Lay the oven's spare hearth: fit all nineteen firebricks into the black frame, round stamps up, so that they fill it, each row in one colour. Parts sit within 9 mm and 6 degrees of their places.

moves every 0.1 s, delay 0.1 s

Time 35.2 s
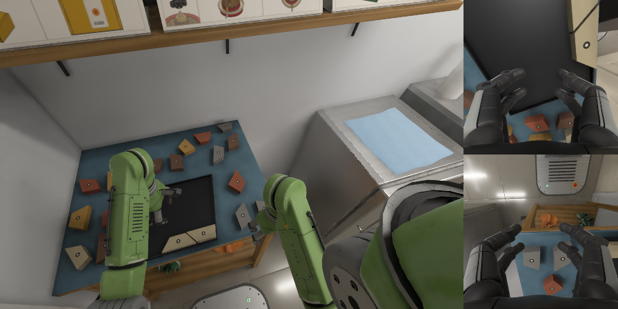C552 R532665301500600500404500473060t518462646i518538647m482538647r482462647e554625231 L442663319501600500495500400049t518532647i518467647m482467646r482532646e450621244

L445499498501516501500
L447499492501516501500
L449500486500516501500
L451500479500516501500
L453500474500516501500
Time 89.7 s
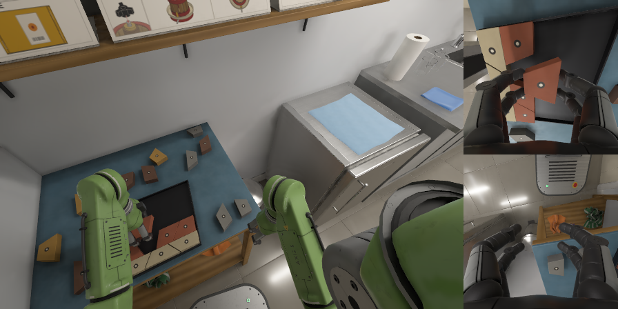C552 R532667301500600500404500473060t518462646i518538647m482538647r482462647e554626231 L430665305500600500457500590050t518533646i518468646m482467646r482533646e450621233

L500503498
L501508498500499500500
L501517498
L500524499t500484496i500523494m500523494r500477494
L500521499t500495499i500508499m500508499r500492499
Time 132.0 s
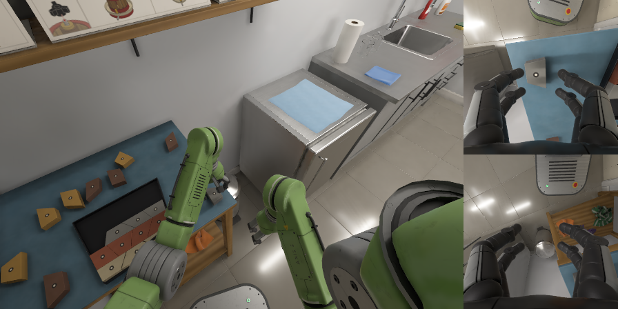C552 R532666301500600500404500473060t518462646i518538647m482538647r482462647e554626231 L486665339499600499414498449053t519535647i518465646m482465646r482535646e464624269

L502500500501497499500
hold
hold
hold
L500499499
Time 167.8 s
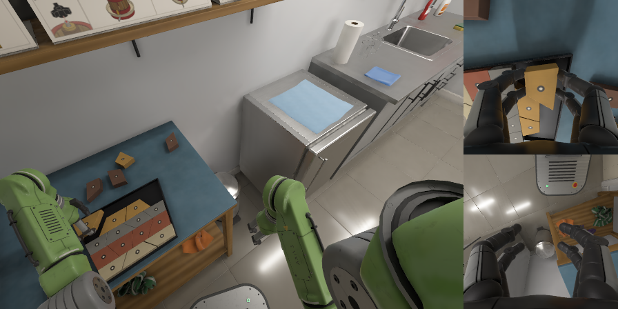C552 R532667301500600500404500473060t518462646i518538647m482538647r482462647e555627231 L381673309501600500442500581046t519531646i518469646m482470646r482531646e431621252

L500510499t500501500i500499500m500499500r500501500
L501503499t500501500i500499500m500499500r500501500
Lt500502500i500499500m500499500r500501500
L501499499499500499500t500502500i500499500m500499500r500502500
L500498500496500497500t500503500i500497500m500497500r500503500
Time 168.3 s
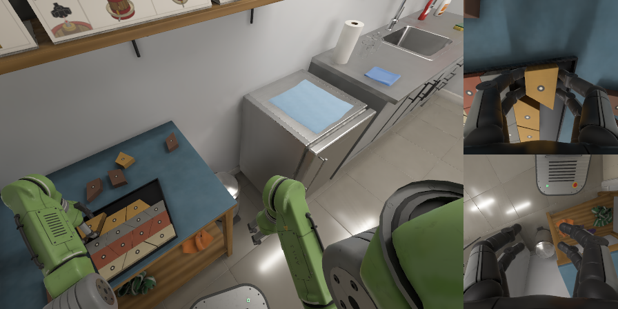C552 R532667301500600500404500473060t518462646i518538647m482538647r482462647e555627231 L381676309501600500442500581051t519534646i518467647m482467647r482534647e432623252

L499496501491500494500
L499495502487500491500i500497500
L501495500489500492500m500498500
L504496496493500496500
L508498490
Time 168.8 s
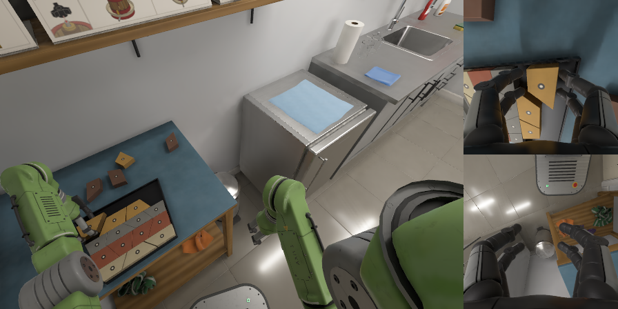C552 R532667301500600500404500473060t518462646i518538647m482538647r482462647e555627231 L381674308512598484443521580057t519536646i518464647m482464646r482536647e425615260

L511499485
L510498485
L508498489
L504500494
L502501498
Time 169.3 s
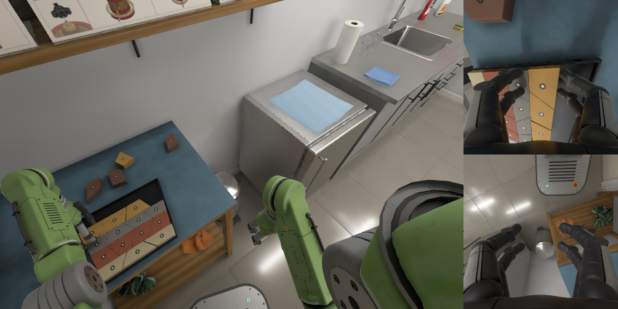C552 R532667301500600500404500473060t518462646i518538647m482538647r482462647e555627232 L385673303512598483443521579058t519538646i518463647m482464646r482538647e428615256

hold
hold
Lr500498500
hold
L501498499
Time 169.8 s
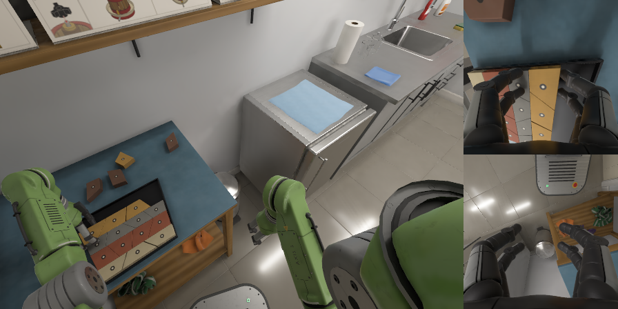C552 R532667301500600500404500473060t518462646i518538647m482538647r482462647e555627231 L385674303512598482443522579058t519538646i518463647m482464646r482538647e428616256

L500494500t500498500
L499489501501500500500r500497500
L500482501505500503500
L504479501509499507500r500499500
L514484507511496508500t500501500r500501500
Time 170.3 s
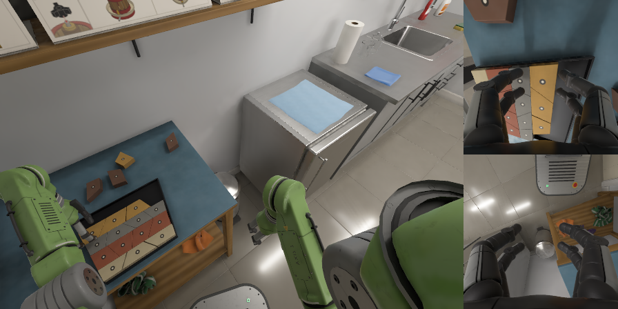C552 R532667301500600500404500473060t518462646i518538647m482538647r482462647e555627231 L385668303509599487442516580057t519536646i518463647m482464646r482536647e429614255

L526491516510493508500
L541496527506488505500
L553498536503484502500
L558498535501481500500
L558498529500479499500
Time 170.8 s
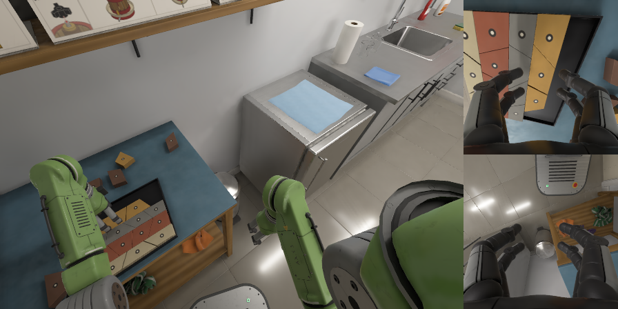C552 R532667301500600500404500473060t518462646i518538647m482538647r482462647e555627232 L404665317500600500426500568058t519537646i518463647m482464646r482537647e439621251

L553498518500479499500
L548498508500479499500
L542499497501479499500
L537499487501479499500
L531500477500479499500
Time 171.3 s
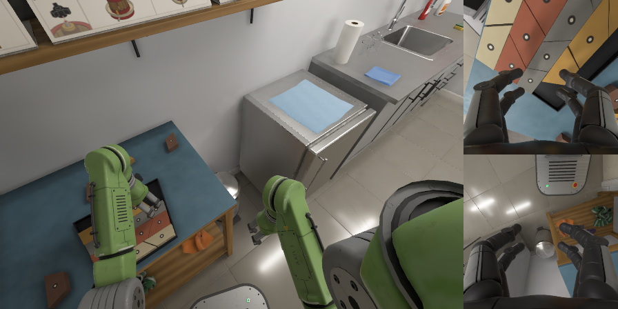C552 R532667301500600500404500473060t518462646i518538647m482538647r482462647e555627231 L432664321500600501405500531058t519537646i518463647m482464646r482537647e447625249

L524500468499479499500
L518501457499479499500
L513502447500479499500
L508503438499479500500
L503503433499480500500
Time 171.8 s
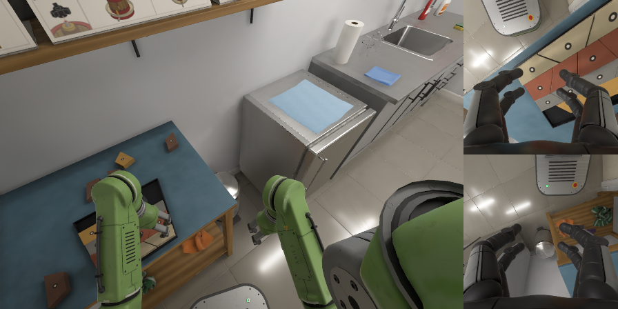C552 R532667301500600500404500473060t518462646i518538647m482538647r482462647e554627231 L441664301500600502400500496058t519537646i518463647m482464646r482537647e451629232

L499503440499484499500
L497503453498489499500
L497502472498494500500
L498502487498497500500
hold
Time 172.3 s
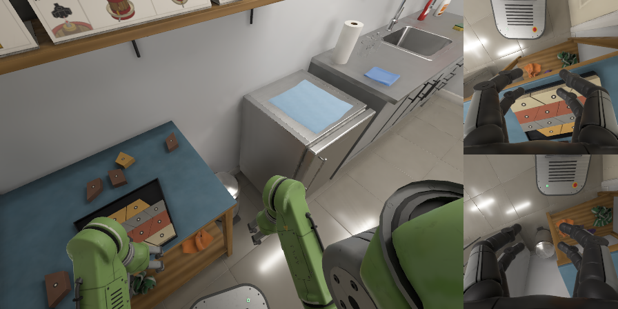C552 R532667302500600500404500473060t518462646i518538647m482538647r482462647e554627232 L440665277500600501404501474058t519537646i518463647m482464646r482537647e457629207

hold
hold
hold
hold
hold
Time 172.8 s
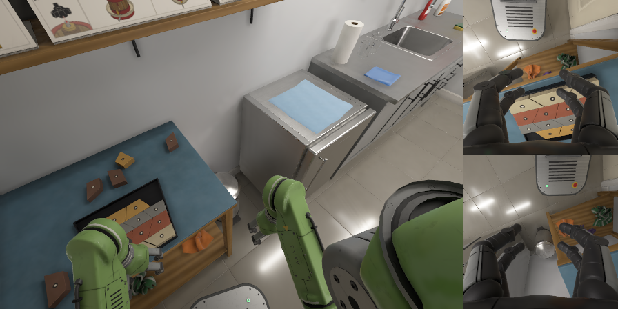C552 R532667301500600500404500473060t518462646i518538647m482538647r482462647e554627232 L440665276501600500404501473058t519537646i518463647m482464646r482537647e457629206

hold
L499501501
hold
hold
hold
B500500502
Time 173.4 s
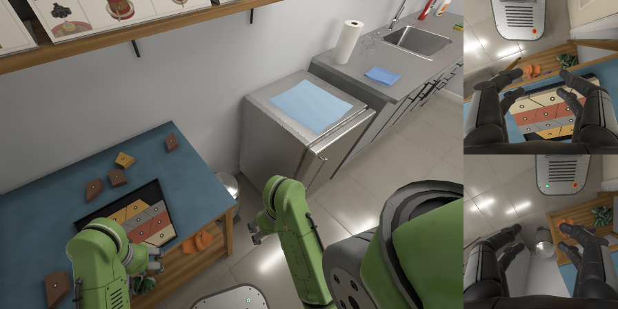C552 R532667301500600500404500473060t518462646i518538647m482538647r482462647e554627232 L440666277500600500404500473058t519537646i518463647m482464646r482537647e457629206

B501500510
B503500520
B504500531
B505500541
B506499551
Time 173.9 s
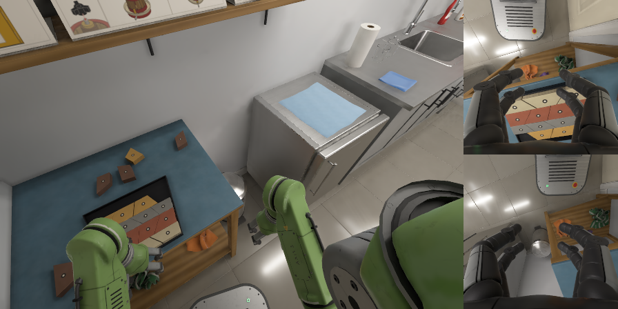C552 R532667302500600500404500473060t518462646i518538647m482538647r482462647e554627232 L440666277500600500404500473058t519537646i518463647m482464646r482537647e457629207

B508499559
B509500566
B509500571
B509500576
B510500579
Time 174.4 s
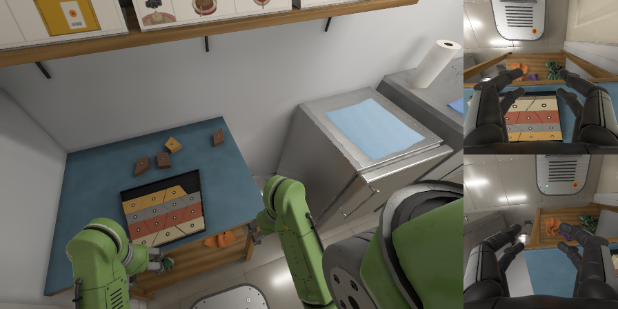C552 R532667301500600500404500473060t518462646i518538647m482538647r482462647e554627232 L440666276500600500404500473058t519537646i518463647m482464646r482537647e457629206

B511500581
B510499580
B510500578
B510500575
B509500571
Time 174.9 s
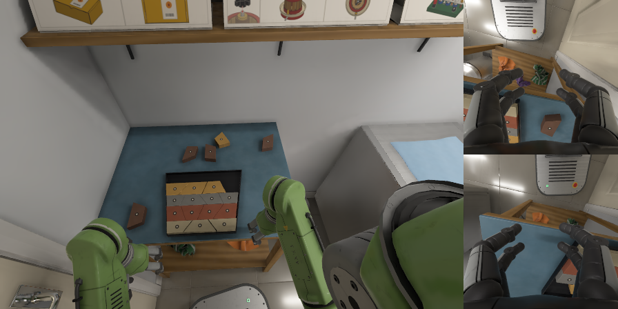C552 R532667301500600500404500473060t518462646i518538647m482538647r482462647e555627230 L440666276500600500404500473058t519537646i518463647m482464646r482537647e457629207

B508499565
B507500558
B506500549
B505500539
B504499530
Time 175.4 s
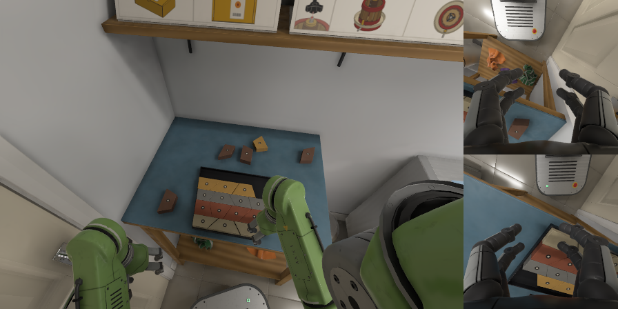C552 R532667301500600500404500473060t518462646i518538647m482538647r482462647e555627231 L440666276501600500404501473058t519537646i518463647m482464646r482537647e457629207

B502500520
hold
hold
hold
hold
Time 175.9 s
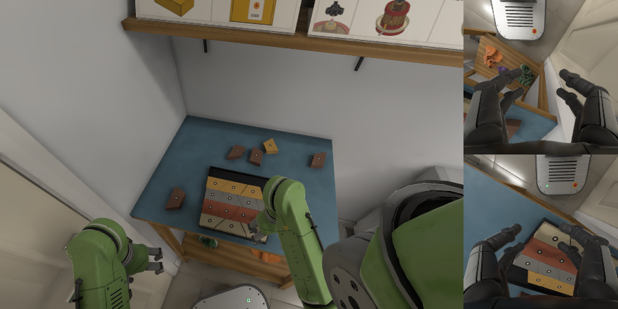C552 R532667301500600500404500473060t518462646i518538647m482538647r482462647e554627232 L440666277501600500404501473058t519537646i518463647m482464646r482537647e457629206

hold
R499500504t500498500i500502500m500502500r500498500
R497499510t500494500i500506500m500506500r500494500
R494498524
R491498540
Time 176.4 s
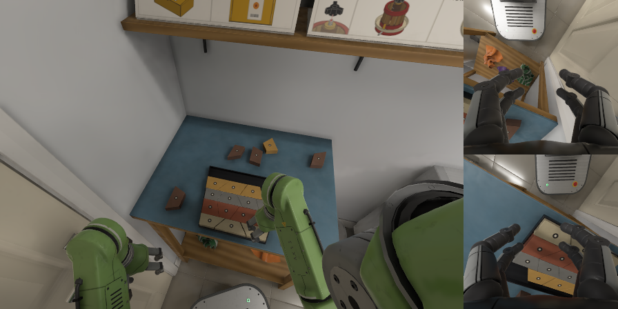C552 R531667305500600500404500473067t518458646i518541647m482541647r482459647e554627234 L440666277500600500404500473058t519537646i518463647m482464646r482537647e457629206

R489497554500501501500t500499500
R490497563
R493497566501501501500
R495497565501501501500
R499497562501501501500
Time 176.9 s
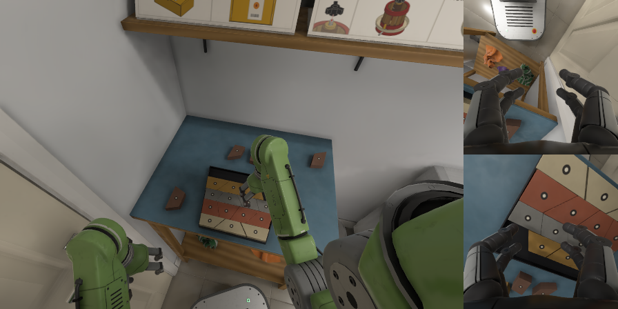C552 R526666335499600498403498474071t518456646i518543647m482543647r482457647e545627261 L440666276500600500404500473058t519537646i518463647m482464646r482537647e457629206

R503496560501501501500
R507497558
R510498556502501501500
R514499554
R518499551502501501500
